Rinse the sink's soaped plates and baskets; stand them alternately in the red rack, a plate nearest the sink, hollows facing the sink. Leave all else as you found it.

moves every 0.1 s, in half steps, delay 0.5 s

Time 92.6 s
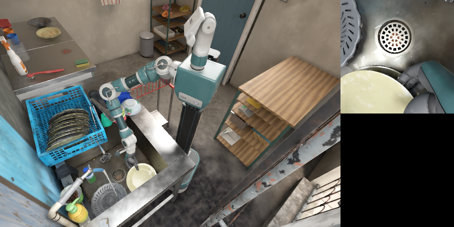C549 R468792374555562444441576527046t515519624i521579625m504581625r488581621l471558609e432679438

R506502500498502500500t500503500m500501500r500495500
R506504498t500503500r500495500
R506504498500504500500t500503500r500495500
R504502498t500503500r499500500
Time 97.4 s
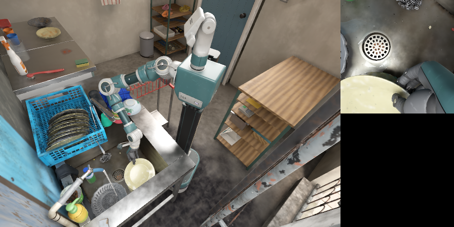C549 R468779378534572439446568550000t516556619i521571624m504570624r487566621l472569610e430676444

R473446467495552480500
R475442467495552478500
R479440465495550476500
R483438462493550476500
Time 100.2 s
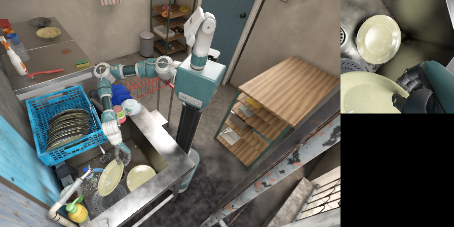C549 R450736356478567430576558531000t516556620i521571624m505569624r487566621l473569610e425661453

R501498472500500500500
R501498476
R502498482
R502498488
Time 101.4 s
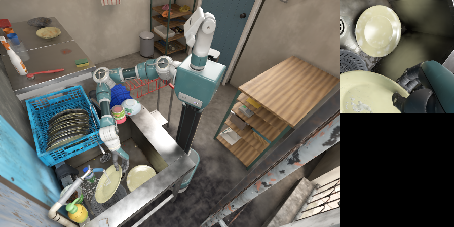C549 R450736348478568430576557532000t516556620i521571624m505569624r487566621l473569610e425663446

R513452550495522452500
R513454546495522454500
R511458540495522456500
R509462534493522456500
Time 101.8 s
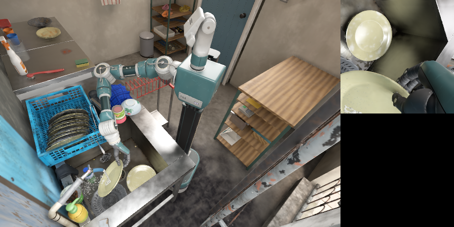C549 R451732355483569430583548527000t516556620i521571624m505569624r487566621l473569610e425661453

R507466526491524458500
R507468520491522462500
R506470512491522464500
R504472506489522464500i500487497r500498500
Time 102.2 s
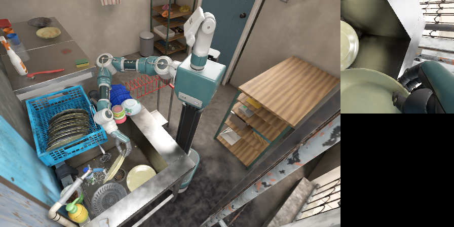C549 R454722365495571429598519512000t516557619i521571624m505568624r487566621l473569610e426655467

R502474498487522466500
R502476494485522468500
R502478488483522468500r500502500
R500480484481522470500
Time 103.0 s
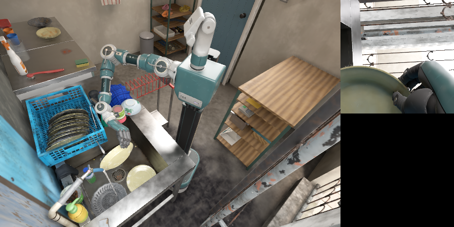C549 R455710369505559419592466481000t516558619i521571625m505568624r487565621l473569610e429648480

R497494466473534471500
R495496464471538469500m499495498r501499500e507562480
R495500464469540469500
R495502468471540473500
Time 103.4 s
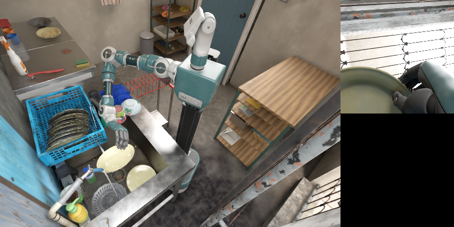C549 R454707364502546411579445473000t516558619i521571625m505568624r487566621l473569610e430651480

R497504478477534479500
R498500488486524486500
R500500494492512494500
R502498498496504498500
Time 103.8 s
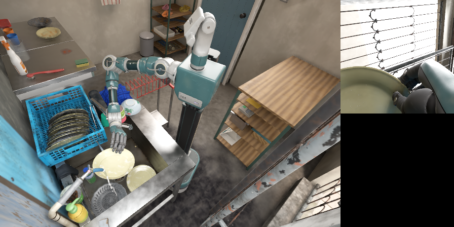C549 R452705357487530405557424468000t516558619i521571625m504568624r488566621l473569610e431662477

hold
hold
hold
hold
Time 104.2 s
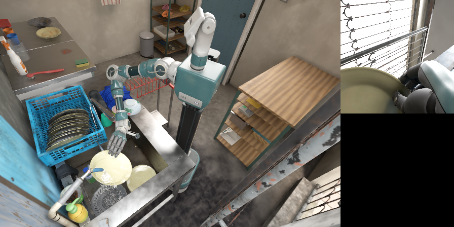C549 R450706352471520406539413470000t516558619i521571624m504568624r488567621l473569610e435675473

R504498500
hold
R504496500
hold
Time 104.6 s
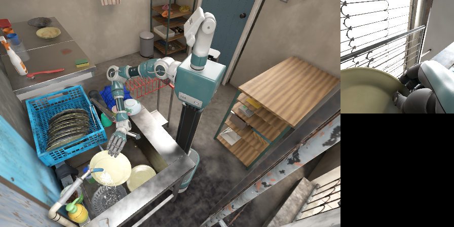C549 R450706352470519406538413470000t516558619i521571624m503568624r488567621l473569610e435677473

hold
R502502500498506502500
R502504498494512504500
R506506496492520504500
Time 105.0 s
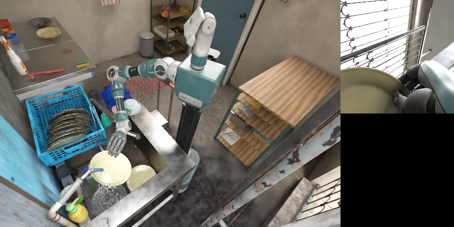C549 R450706352470519406538413470000t516558619i521571624m503568624r488567621l473569610e435677473

R510506494490522506500
R518504494492518506500
R524502495496510504500
R524498497
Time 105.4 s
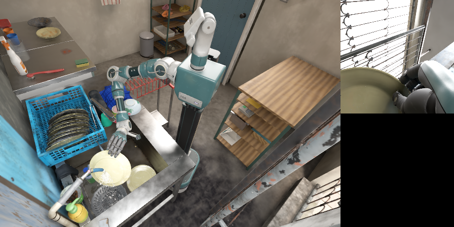C549 R450706352468518407538413470000t516558619i521571624m503568624r488567621l473569610e435677473

R520498497
R512498498
R504500500
R494498502
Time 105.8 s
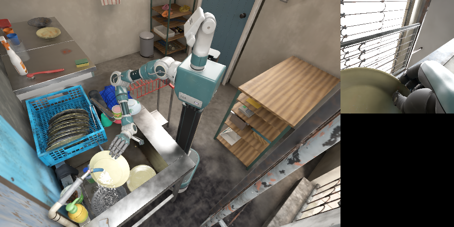C549 R452707351455512411537412469000t516558619i521571624m503568624r488567621l473569610e439685471

R484498504
R476498505
R472498507
R470498507
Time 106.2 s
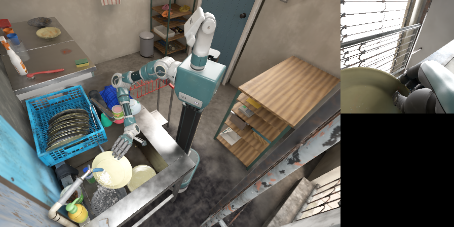C549 R455707350455512412537413469000t516558619i521571624m503568624r488567621l473569610e441687470

R472498507
R476498505
R482498504
R492498502
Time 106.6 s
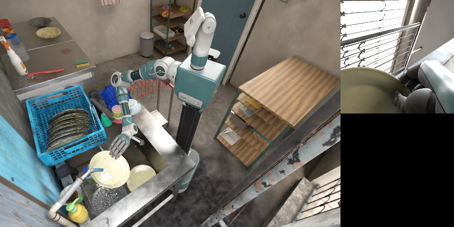C549 R450707351455512412537412469000t516558619i521571624m503568624r488567621l473569610e440686471

R502498500
R512498498
R520498499
R530496507500496502500
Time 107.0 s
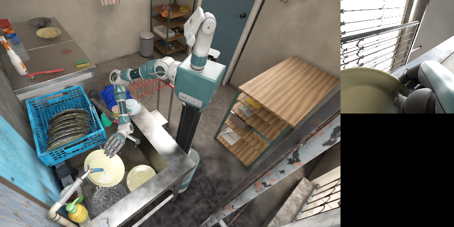C549 R444707352455512412537413469000t516558619i521571624m503568624r488567621l473569610e438683472

R539492521502492504500
R549484551504482510500
R556474581508472516500
R559472604511464520500
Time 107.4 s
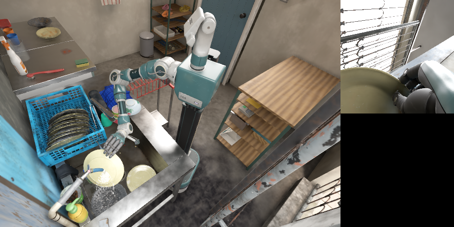C549 R445707352455512412537413469000t516558619i521571624m503568624r488567621l473569610e438683472

R557472619513458522500
R553476625513458522500
R547482629515458524500
R542490631515460524500
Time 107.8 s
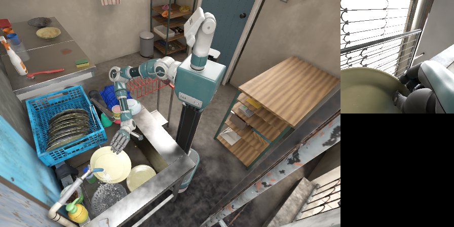C549 R453705359462512408544415471000t516558619i521571624m503568624r488567621l473569610e437679475

R536494635513460524500
R530496635513462520500e508394496
R526498637513462520500
R524498637512466518500
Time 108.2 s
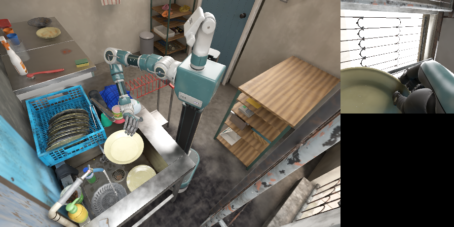C549 R465700383486517402563426478000t516558619i521571625m503568624r488567621l473569610e432653485

R522500639514468516500
R520500638516470514500m501495499r499499500
R518500640518470512500
R518498640518472510500
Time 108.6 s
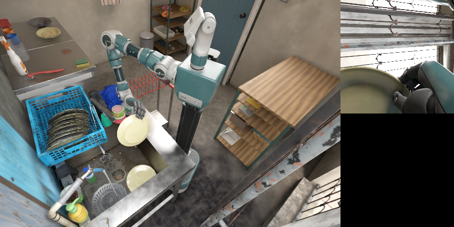C549 R472699407507526404577437489000t516558619i521571625m503568624r488567621l473569610e432627485

R518498640518474510500
R520498638520474509500
R520498638522474509500
R518500638522476507500
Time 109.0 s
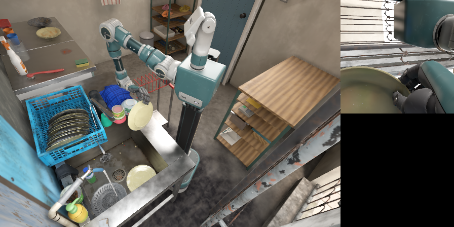C549 R477699436524537410584446501000t516558619i521571625m504568624r488567621l473569610e434612482

R520502640520476507500
R520504640518474510500
R520502640518472510500
R520502638518470510500
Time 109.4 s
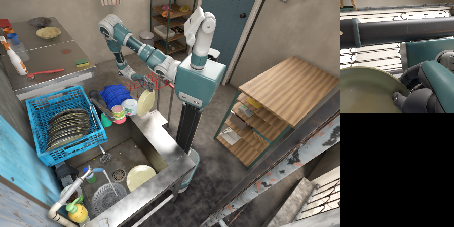C549 R482699468538552424587452511000t516558619i521571625m504568625r487567622l473569610e435607478

R520502638516470508500
R518504638512466506500
R516504640510464506500
R516504640508460504500
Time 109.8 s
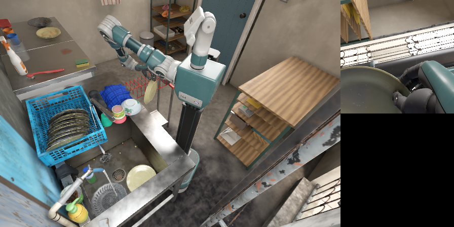C549 R486700498547564439587455520000t516558619i521571625m504568625r487567622l473569610e434609478

R514504638506458500500
R510504636506454494500
R508506636506452490500
R504508636506448484500
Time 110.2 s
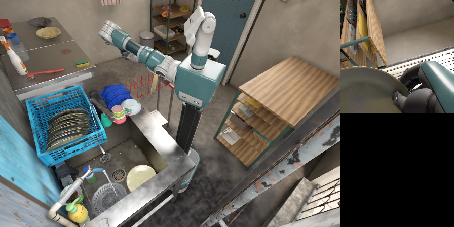C549 R490701526555571456583457534000t516558619i521571625m504568625r487567622l473569610e433615481

R502508634503446480500
R499510626503448478500
R499510612505450478500
R498508584506460482500
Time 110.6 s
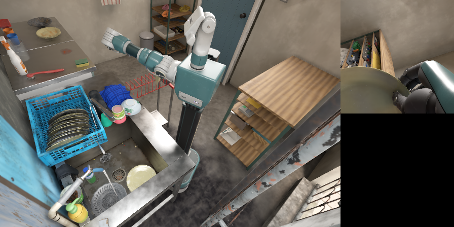C549 R493702556566571476569454556000t516558619i521571625m504568625r487567622l473569610e432626486

R497506554504472486500
R497502526
R498500508502494498500
hold
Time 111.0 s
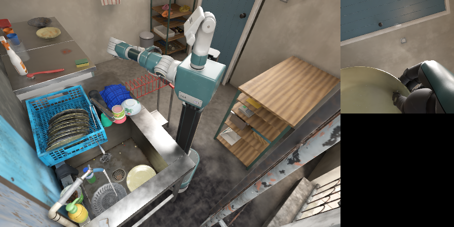C549 R494703583579561503539446575000t516558619i521571625m504568625r487567622l473569610e435641491

hold
hold
hold
R500498494
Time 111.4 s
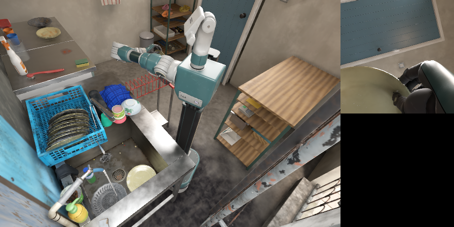C549 R494704594583554517522442578000t516558619i521571625m504568625r487567622l473569610e437649495

hold
R500496494
hold
hold
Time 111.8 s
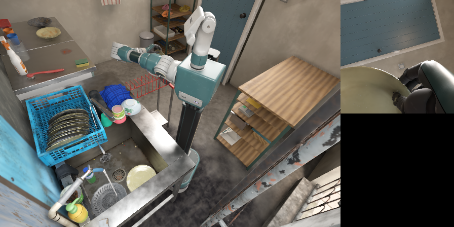C549 R494704595582554518521442578000t516558619i521571625m504568625r487567622l473569610e438649495

hold
R502508496
R504518496500502500500
R506534494
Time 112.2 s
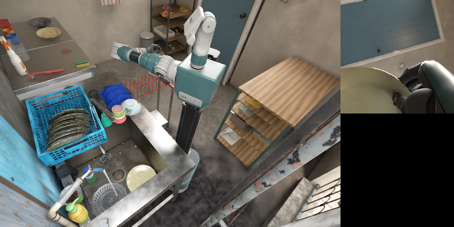C549 R493704594582554518521442578000t516558619i521571625m504568625r487567622l473569610e437649494

R504542494500504502500
R504552492500502504500
R504552494502500506500
R506556494502500508500
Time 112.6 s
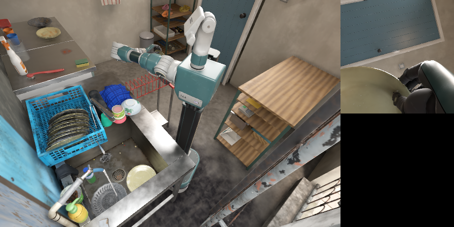C549 R494706594582554518521442578000t516558619i521571625m504568625r487567622l473569610e437649495

R508556496502500508500
R508558496504500510500
R510556496504500510500
R508552496504500510500
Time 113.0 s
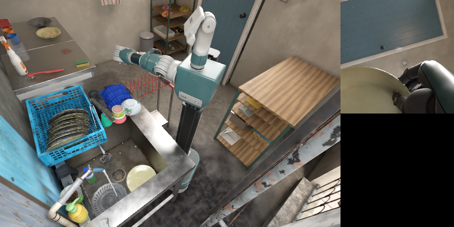C549 R494715593582555516524442578000t516558619i521571625m504568625r487567622l473569610e440655496

R508546496504498508500t500515491m500494498l500499500
R504542494504498506500
R504536494502500504500
R502528494
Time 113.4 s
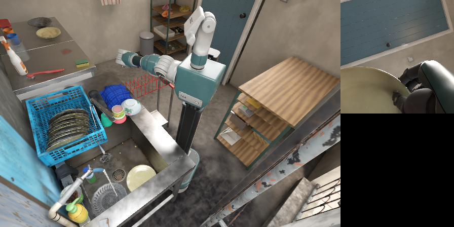C549 R496728593578560517528442577000t516558619i521571625m504568625r487567622l473569610e443662498

R502520496502500502500
R502514496
R502508496
hold
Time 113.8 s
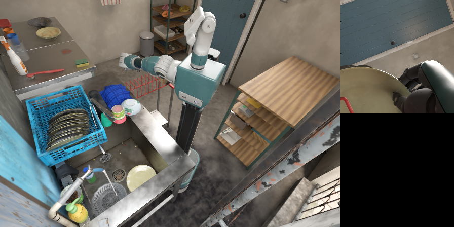C549 R496738593575563520530442575000t516558619i521571625m504567625r487567622l473568610e446669499

hold
hold
Rt501510495i500492499m500496499
Rt500502499i500498500m500499500r500499500
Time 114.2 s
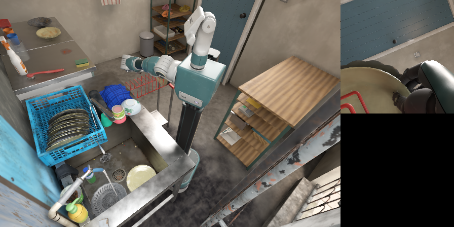C549 R497742593574564520531441575000t516558619i521571625m504567625r487567622l473568610e449672499

Rt500499500i500501500m500501500r500501500l500501500
Rt500499500i500501500m500502500r500502500l500502500
Rt500499500i500502500m500502500r500503500l500503500
Rt500498500i500502500m500503500r500503500l500503500
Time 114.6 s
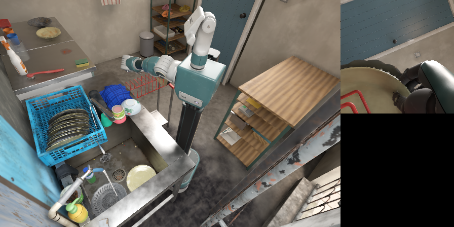C549 R497743593574564520531441575000t516558619i521571625m504567625r487567622l473568610e449673499

R500498498t499486502i500507500m500506500r500507500l500507500
Rt499471504i500513500m500512500r500511500l500511500
Rt499465504i500516500m500515500r501514500l501511500
Rt499472502m500510500r501509500l500508499
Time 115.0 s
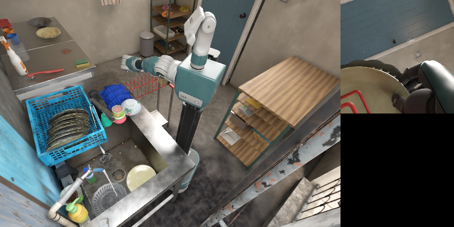C549 R497743593574564520531441575001t516555620i521573625m504569625r487568622l473569610e449673499

Ri500504500m500503500r500503500l500503499
Rt500493500i500499500m500498500r500498500l499500500
Rt500497500i500497500m500496500
Rt500498500i500496500m500496500
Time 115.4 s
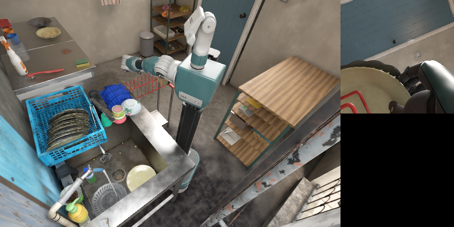C549 R497743593574564520531441575029t515536623i521583625m504578625r487577622l473579610e449673499

Ri500495500
R500496496i500495500
R498490496i500495500
R492478494i500496500
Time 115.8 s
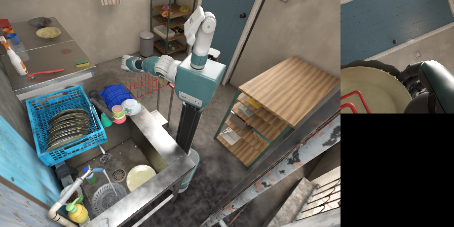C549 R497743593574564520531441575057t515515624i521589625m504584625r487582622l472584609e449673499

R484462492
R476440491
R476424485
R483412466504502500500
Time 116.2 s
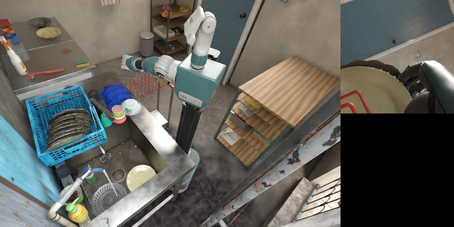C549 R497742593574564520531441575054t515514624i521584625m504581625r487581622l472583609e449673499

R498418442506506498500
R520444409510514498500
R539476387512518498500
R549500373514520498500
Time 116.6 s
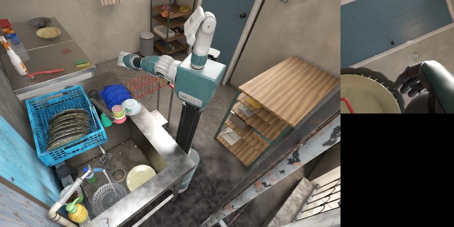C549 R493733592574564520531441575052t515514624i521581625m504581625r487581622l472583609e445666498

R551514369514520498500
R546520365514520498500
R542522363512518500500
R538520361510514500500
